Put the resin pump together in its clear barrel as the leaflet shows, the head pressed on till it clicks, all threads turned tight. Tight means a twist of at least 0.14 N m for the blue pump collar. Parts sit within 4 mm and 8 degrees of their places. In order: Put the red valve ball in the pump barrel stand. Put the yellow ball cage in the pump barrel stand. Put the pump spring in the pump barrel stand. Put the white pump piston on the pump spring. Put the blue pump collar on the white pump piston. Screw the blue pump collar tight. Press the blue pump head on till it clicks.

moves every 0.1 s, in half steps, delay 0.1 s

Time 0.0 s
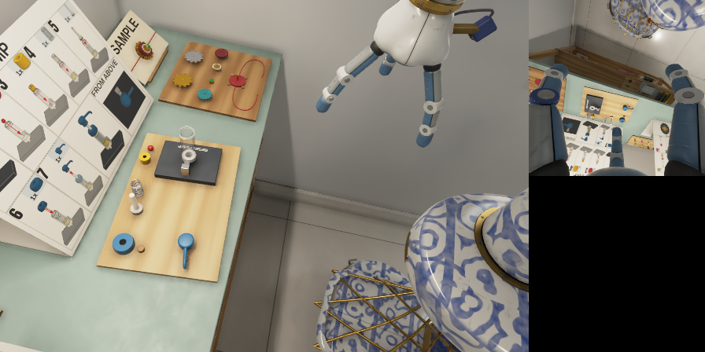C555 R550583343501600500467500406142t500418647i571541647m429541647e624503314

hold
B503500500
B510499500
B519499500
B527498500
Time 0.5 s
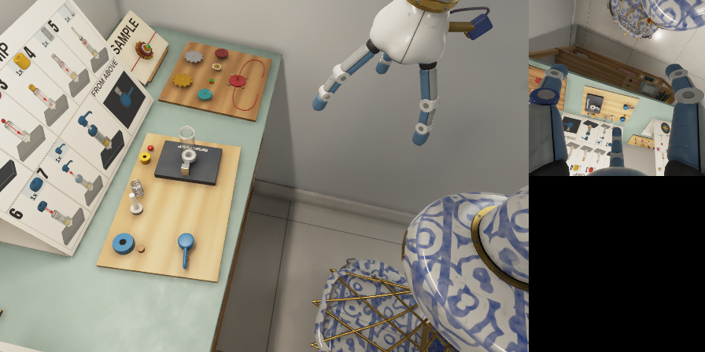C555 R548583344500600500467500405142t500418647i571541647m429541647e623503315

B534498500
B539497500
B541497499
B542497499
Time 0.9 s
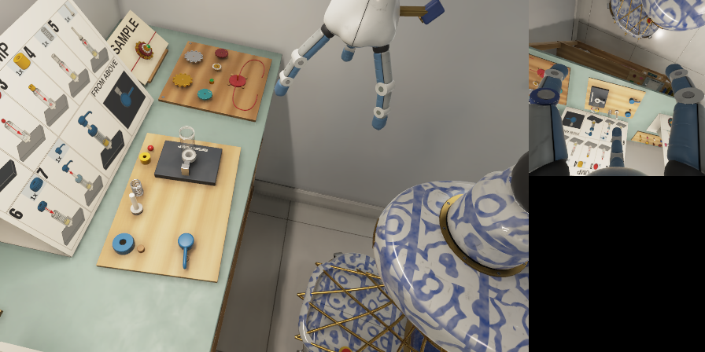C555 R533583350501600500467500406142t500418647i571541647m429541647e610503320

B540497500
B535498500
B529498500
B520499500
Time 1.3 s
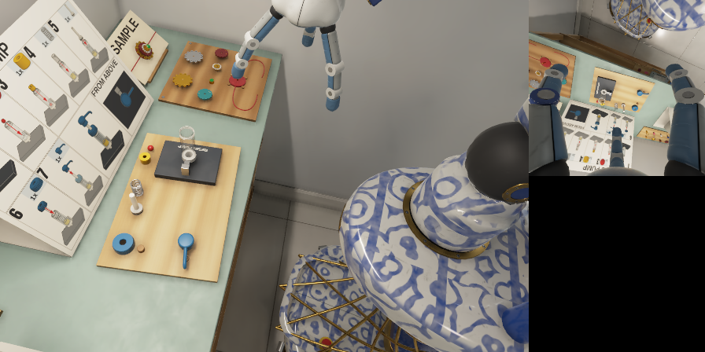C555 R519583357501600500467500406142t500418647i571541647m429541647e594503327

B511499500
hold
hold
hold
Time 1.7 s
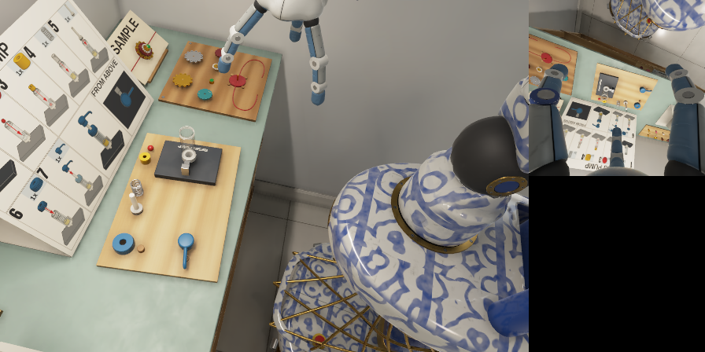C555 R515583358501600500467500406142t500418647i571541647m429541647e589503329

R498500501
R491504503t500506500i495497500m505497500
R479510506t500512500i490494500m510494500
R457520510t500511500i490494500m510494500
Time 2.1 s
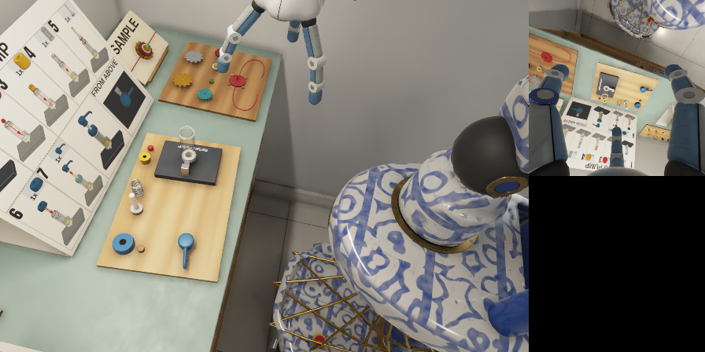C555 R514583359501600500467500406140t500422647i568539647m432539647e588503329

R437528515t500509499i491495499m509495499
R423538518t500506500i491495500m509495500
R416546521501500502500t500505500i490495500m510495500
R414550521t500506500i490494500m510494500
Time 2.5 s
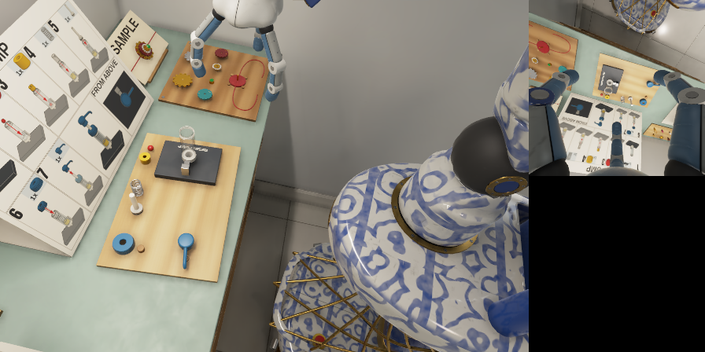C555 R500590362501600500467500406113t500434647i555532647m445532647e574505331

R414552521t500507500i490494500m510494500
R418556520t500508500i490494500m510494500
R420560519t500508500i490494500m510494500
R423564518t500508500i490494500m510494500
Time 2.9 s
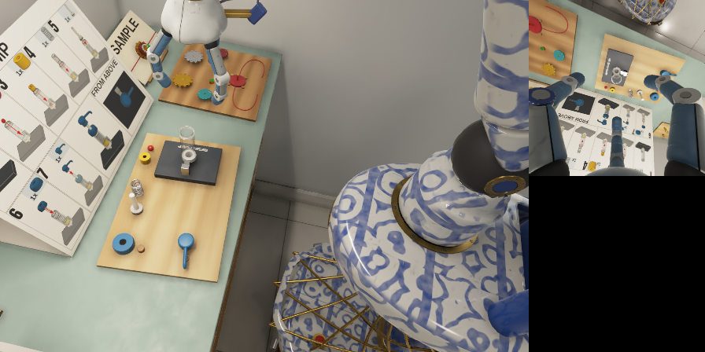C555 R482602366502600500467500406089t500442647i543525647m457525647e554513334

R428568518t500508500i490494500m510494500
R432572517t500509500i489494500m511494500
R435578516t500510500i489494500m511494500
R443584513t500512500i489494500m511494500
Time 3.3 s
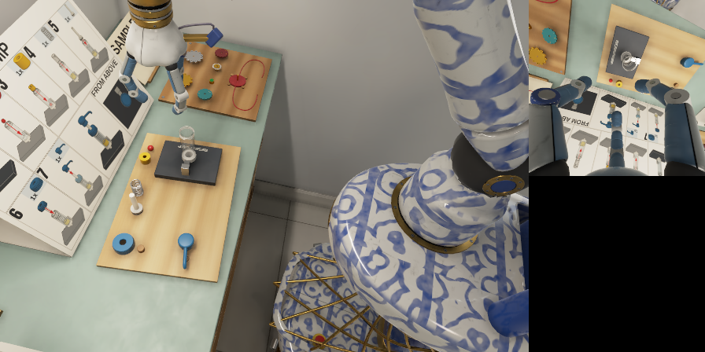C555 R466617370502600500467500406064t500453647i531518647m469518647e537525339

R453586511t500512500i489494500m511494500
R465584509t500512500i495497500m505497500e458554507
R477578506t500513500i495497500m505497500e467546504
R488560502t500513500
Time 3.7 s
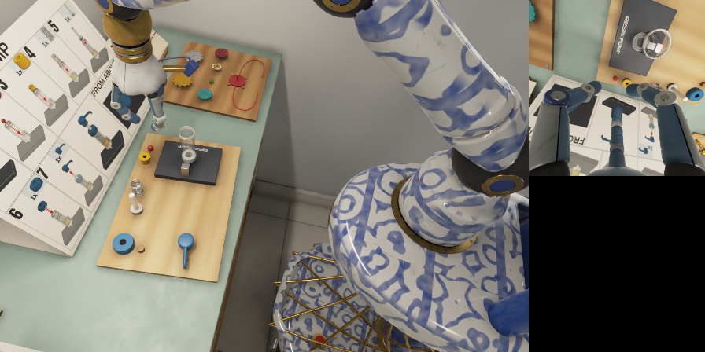C555 R457636373501600500467500406038t500468647i521512647m479512647e526538342

R496542501t500503499i493496498m507496498
R500526500t500511495i483490491m517490491
R498512501t500502499i498499499m502499499
R500504500t500510497i493496496m507496496
